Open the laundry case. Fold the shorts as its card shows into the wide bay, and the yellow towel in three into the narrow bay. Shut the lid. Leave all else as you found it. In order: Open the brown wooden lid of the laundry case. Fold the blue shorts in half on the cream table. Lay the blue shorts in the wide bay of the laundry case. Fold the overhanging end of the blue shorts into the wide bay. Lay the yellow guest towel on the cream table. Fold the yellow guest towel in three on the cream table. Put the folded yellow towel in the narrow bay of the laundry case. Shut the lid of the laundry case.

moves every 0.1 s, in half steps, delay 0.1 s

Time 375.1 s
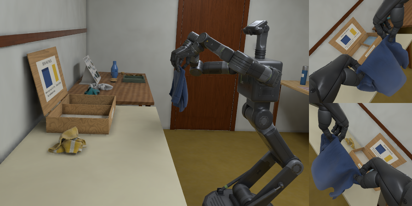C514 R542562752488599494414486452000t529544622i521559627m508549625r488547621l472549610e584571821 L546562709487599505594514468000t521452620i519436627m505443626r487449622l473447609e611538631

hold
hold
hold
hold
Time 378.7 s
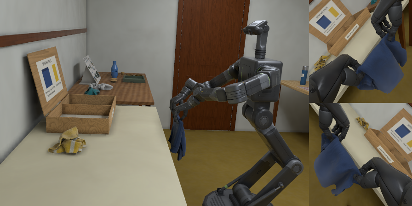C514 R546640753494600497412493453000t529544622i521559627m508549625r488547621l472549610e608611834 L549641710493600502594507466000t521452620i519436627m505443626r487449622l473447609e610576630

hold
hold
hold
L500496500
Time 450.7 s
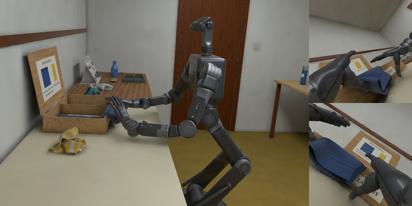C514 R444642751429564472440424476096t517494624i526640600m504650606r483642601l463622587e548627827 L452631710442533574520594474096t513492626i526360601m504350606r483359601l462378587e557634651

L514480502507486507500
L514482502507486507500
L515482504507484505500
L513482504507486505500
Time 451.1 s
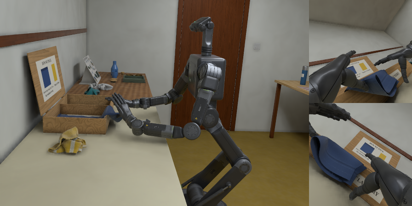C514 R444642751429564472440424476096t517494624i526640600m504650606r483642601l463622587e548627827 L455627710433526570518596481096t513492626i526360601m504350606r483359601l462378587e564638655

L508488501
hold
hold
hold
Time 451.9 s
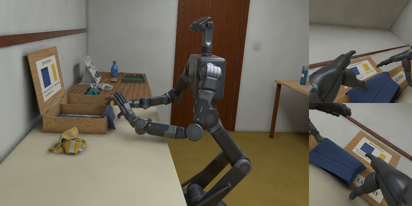C514 R444642752429564472440424476096t517494624i526640600m504650606r483642601l463622587e548627827 L456626710430524567518597483096t513492626i526360601m504350606r483359601l462378587e566639657

L500498500
hold
hold
hold
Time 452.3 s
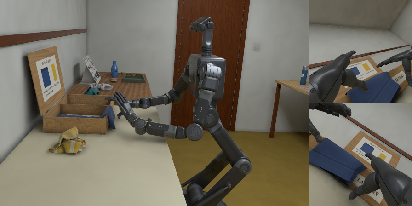C514 R444642751429564472440424476096t517494624i526640600m504650606r483642601l463622587e548627827 L455626710430524567518597483096t513492626i526360601m504350606r483359601l462378587e566639657

hold
hold
hold
Lt503512499
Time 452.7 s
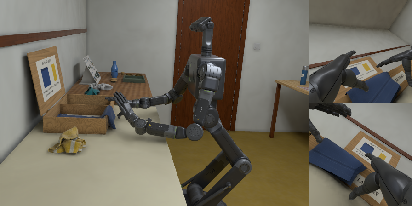C514 R444642752429564472440424476096t517494624i526640600m504650606r483642601l463622587e548627827 L455626710430524567518597483096t513492626i526360601m504350606r483359601l462378587e566639657

Lt501506500
Lt500493501
Lt499469500
hold
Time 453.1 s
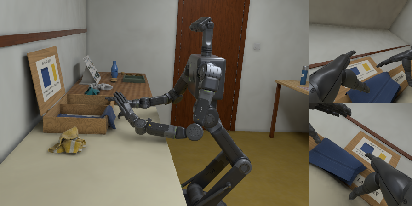C514 R444642752429564472440424476096t517494624i526640600m504650606r483642601l463622587e548627827 L455626710430524567518597483096t513487627i526360601m504350606r483359601l462378587e566639657

Lt501479499
Lt502490499
Lt501496500
Lt500500499
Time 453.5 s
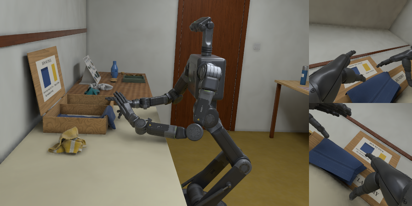C514 R444642752429564472440424476096t517494624i526640600m504650606r483642601l463622587e548627827 L455626710430524567518597483095t514465626i526360601m504350606r483359601l462378587e566639657

Lt499502501
Lt499504501
Lt499505501
Lt500503500
L503502490496506501500
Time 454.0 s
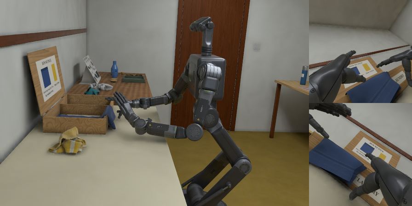C514 R444642752429564472440424476096t517494624i526640600m504650606r483642601l463622587e548627827 L455626710430524567518597483096t513470627i526360601m504350606r483359601l462378587e566639657

L504510473488514502500e487486461
L507516459480520501500e480476442
L508518455478522499500e477472436
L506518455478524499500
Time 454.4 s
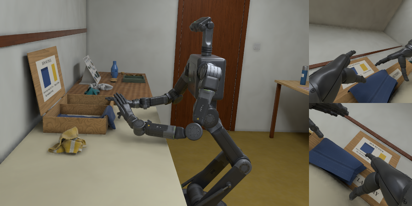C514 R444642752429564472440423476096t517494624i526640600m504650606r483642601l463622587e548627827 L457629705437531571515595472096t513470627i526360601m504350606r483359601l462378587e563635647

L505518459478524501500
L500524468478522503500
L489534479479520507500
L483540490479520509500
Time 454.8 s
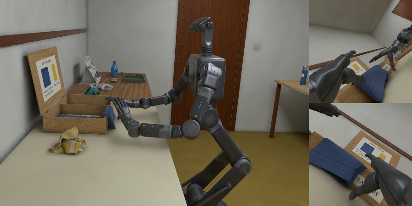C514 R444642751429564472440424476096t517494624i526640600m504650606r483642601l463622587e548627827 L458634697448542575508589456096t513470627i526360601m504350606r483359601l462378587e555628640

L479540495479522511500
L479540495477522511500
L479540495477520511500
L485530494483516508500
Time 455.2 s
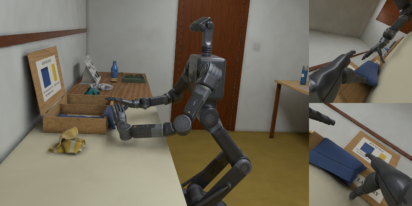C514 R444642751429564472440424476096t517494624i526640600m504650606r483642601l463622587e548627827 L453643695456549575493582443096t513470627i526360601m504350606r483359601l462378587e542623642

L494514497
hold
hold
hold
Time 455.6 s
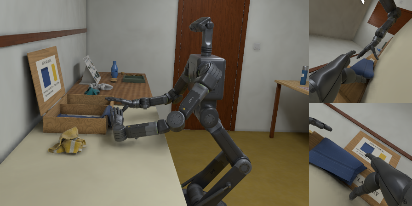C514 R444642751429564472440424476096t517494624i526640600m504650606r483642601l463622587e548627827 L452647695459552575488578439096t513470627i526360601m504350606r483359601l462378587e539621643

hold
hold
L500498502
L499498506
L497498510
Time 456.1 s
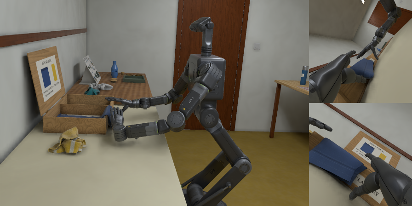C514 R444642751429564472440424476096t517494624i526640600m504650606r483642601l463622587e548627827 L452647695459552575488578439096t513470627i526360601m504350606r483359601l462378587e539621643

L498500512
L498500512
L500498512
L498498512
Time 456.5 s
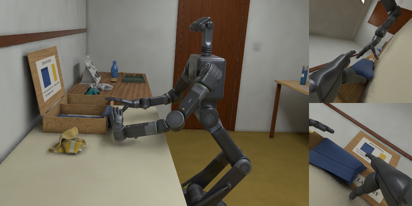C514 R444642751429564472440424476096t517494624i526640600m504650606r483642601l463622587e548627827 L451647698459552575488578439096t513470627i526360601m504350606r483359601l462378587e538621645

L498500512
L497498510
L499498510
L497498510
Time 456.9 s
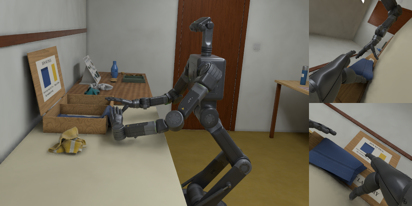C514 R444642751429564472440424476096t517494624i526640600m504650606r483642601l463622587e548627827 L450647700459552575488578439096t513470627i526360601m504350606r483359601l462378587e537621646

L498500512
L497498510
L498498512
L498498512
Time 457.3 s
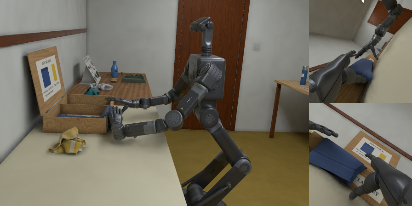C514 R444642751429564472440424476096t517494624i526640600m504650606r483642601l463622587e548627827 L449647702459552575488578439096t513470627i526360601m504350606r483359601l462378587e536621647

L498498512
L497498510
L497500510
L499500510
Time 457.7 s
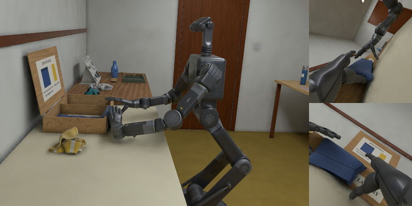C514 R444642751429564472440424476096t517494624i526640600m504650606r483642601l463622587e548627827 L448647705459552575488578439096t513470627i526360601m504350606r483359601l462378587e535621649

L499500510
L498498512
L498498512
L498498512
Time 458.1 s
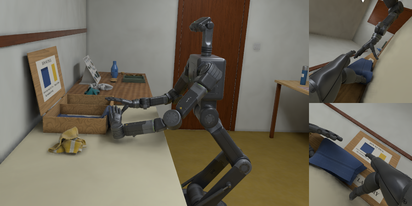C514 R444642751429564472440424476096t517494624i526640600m504650606r483642601l463622587e548627827 L448648707459552575488578439096t513470627i526360601m504350606r483359601l462378587e534621650

L499498510
L503496508
L509496505502500500500
L513496504
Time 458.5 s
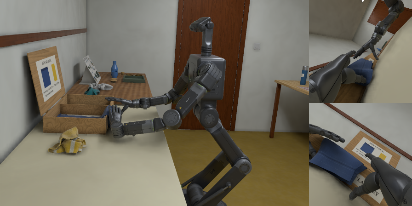C514 R444642751429564472440424476096t517494624i526640600m504650606r483642601l463622587e548627827 L448647709459552575488578439096t513470627i526360601m504350606r483359601l462378587e535621651

L512494502504502497500
L512492502504502499500
L512492502504500499500
L512492502504500499500
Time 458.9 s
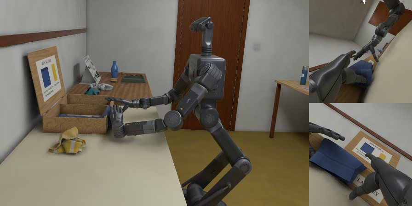C514 R444642751429564472440424476096t517494624i526640600m504650606r483642601l463622587e548627827 L450646710460551576488580441096t513470627i526360601m504350606r483359601l462378587e537623650

L512492502506500497500
L512492502
L510492503504498499500
L510492501506498499500
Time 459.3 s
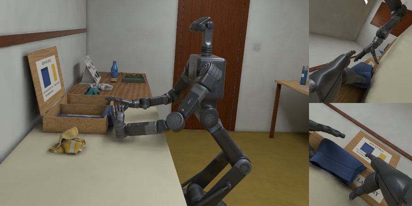C514 R444642751429564472440424476096t517494624i526640600m504650606r483642601l463622587e548627827 L452645710460549577490582443096t513470627i526360601m504350606r483359601l462378587e539624649

L512492500506498499500
L510492501504498499500
L506494501
hold
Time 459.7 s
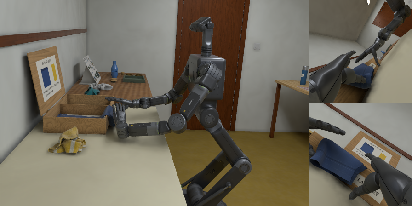C514 R444642751429564472440424476096t517494624i526640600m504650606r483642601l463622587e548627827 L454644710459547578491583446096t513470627i526360601m504350606r483359601l462378587e542625649

hold
L502498500
hold
Le491486481
Le488476467
Le485470464
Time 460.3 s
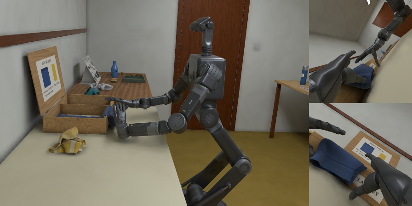C514 R444642752429564472440424476096t517494624i526640600m504650606r483642601l463622587e548627827 L454644710459547578491583445096t513470627i526360601m504350606r483359601l462378587e541623645

R502498500 Le484472468
L500498500e482472472
Le483472476
Le481470476
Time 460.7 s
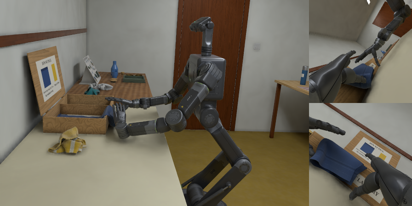C514 R444642751429564472440424476096t517494624i526640600m504650606r483642601l463622587e548627827 L454644710459547578491583446096t513470627i526360601m504350606r483359601l462378587e538617639

Le481470478
L503494496500498498500t501508499i498518514m499528517r502525517l504515513e486470474
L509468475497488494500t500520498i495555525m500566519r504551521l510536522e516466441
L516442455492478489500t501520498i495545522m500551515r504548516l509529519e547462413
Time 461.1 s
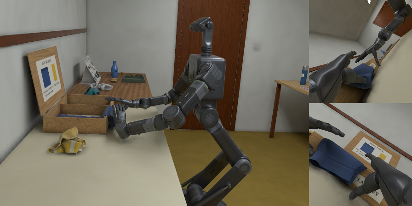C514 R444642752429564472440424476096t517494624i526640600m504650606r483642601l463622587e548627827 L454642709457548577494583445083t514478626i524380616m504380624r485383617l467393600e536611632

L518434455490472485500t499514499i497532509m500532502r502523505l506519510
L512442472490470483500t501506499i499510501m500508499r501509500l502504502
L501454496490470483500t499506499r500504500
L493462511489472481500t499504498
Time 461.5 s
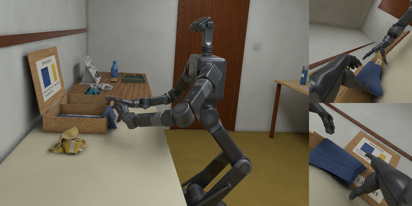C514 R444642751429564472440424476096t517494624i526640600m504650606r483642601l463622587e548627827 L456631702449559563516578440064t515491626i521412625m504412626r488411622l473411609e545603617

L492466517489472481500t500503499
L492468517489472481500
L492468515489470481500t501500500
L492468515489470481500
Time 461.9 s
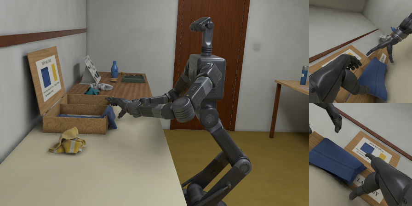C514 R444642751429564472440424476096t517494624i526640600m504650606r483642601l463622587e548627827 L454625705447570547539570440067t515494625i521413625m504413626r487412622l473410609e543594614

L492468515490472483500
L490468515490472483500
L490468515489470481500
L490470515489472481500
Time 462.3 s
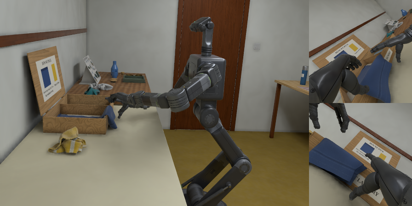C514 R444642751429564472440424476096t517494624i526640600m504650606r483642601l463622587e548627827 L452619707449580531559559446066t515494625i521413625m504413626r487412622l473410609e534582614

L490472517489472479500
L489478520491472479500
L485486526493472479500
L482492529497472478500
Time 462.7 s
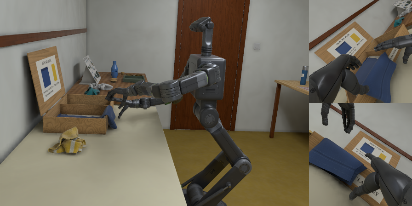C514 R444642751429564472440424476096t517494624i526640600m504650606r483642601l463622587e548627827 L449616710457589517577546456066t515494625i521413625m504413626r487412622l473410609e525574621

L480494531497474478500
L480496531497474476500e452476561
L480496531497472476500e454474563
L480496529499472478500
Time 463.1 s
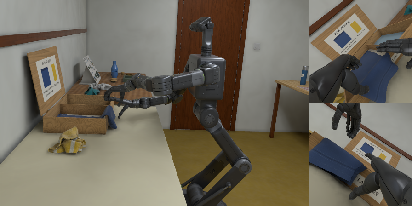C514 R444642752429564472440424476096t517494624i526640600m504650606r483642601l463622587e548627827 L445616716470595508591531472066t515494625i521413625m504413626r487412622l473410609e515570633

L480496529499474478500
L480494529497474478500
L480496529497474476500
L480496529497472476500
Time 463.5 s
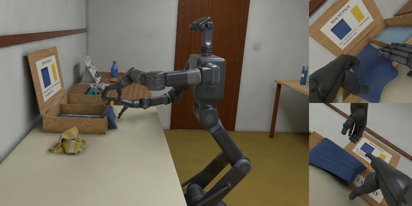C514 R444642752429564472440424476096t517494624i526640600m504650606r483642601l463622587e548627827 L441615722486599503598514490066t515494625i521413625m504413626r487412622l473410609e508567647

L480496529497472478500
L481496527497476480500
L490498515500484488500
hold
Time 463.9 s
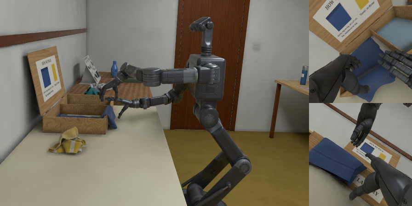C514 R444642752429564472440424476096t517494624i526640600m504650606r483642601l463622587e548627827 L438615728500600500600500507066t515494625i521413625m504413626r487412622l473410609e504566660

L504498497500500500500
hold
hold
L500516500r500503500l500503500
